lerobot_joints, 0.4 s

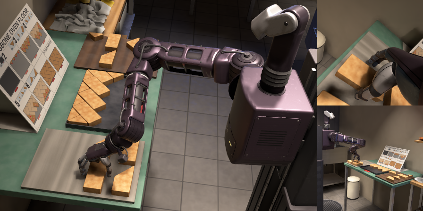R joints 81 31 -112 111 32 -70 109, 491 -46 844, 1 10 -99, 99 -12 0, 67, tips 13 -1 104, 20 79 106, 5 79 105, -9 34 55, -18 33 50. Torso joints 667. Base. Camera 397 815 1876, -7 -75 -65, -100 2 8
{"j1.pos": 80.6, "j2.pos": 31.3, "j3.pos": -111.6, "j4.pos": 111.5, "j5.pos": 31.7, "j6.pos": -70.2, "j7.pos": 108.7, "grip.pos": 84, "thumb_x.pos": 12.8, "thumb_y.pos": -0.8, "thumb_z.pos": 104.4, "index_x.pos": 19.9, "index_y.pos": 79.1, "index_z.pos": 105.6, "middle_x.pos": 5.1, "middle_y.pos": 79.2, "middle_z.pos": 105.3, "ring_x.pos": -8.7, "ring_y.pos": 33.5, "ring_z.pos": 55.4, "little_x.pos": -18.1, "little_y.pos": 33.0, "little_z.pos": 49.9, "t1.pos": 667.0, "forward.pos": 0.0, "left.pos": 0.0, "turn_left.pos": 0.0}

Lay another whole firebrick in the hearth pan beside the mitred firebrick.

{"j1.pos": 79.5, "j2.pos": 31.2, "j3.pos": -111.8, "j4.pos": 110.7, "j5.pos": 30.4, "j6.pos": -69.7, "j7.pos": 109.0, "grip.pos": 74, "thumb_x.pos": 12.8, "thumb_y.pos": 5.2, "thumb_z.pos": 104.4, "index_x.pos": 19.9, "index_y.pos": 74.1, "index_z.pos": 105.6, "middle_x.pos": 5.0, "middle_y.pos": 73.2, "middle_z.pos": 105.3, "ring_x.pos": -8.8, "ring_y.pos": 34.2, "ring_z.pos": 54.7, "little_x.pos": -17.5, "little_y.pos": 33.1, "little_z.pos": 49.2, "t1.pos": 667.1, "forward.pos": 0.0, "left.pos": -0.2, "turn_left.pos": 0.0}
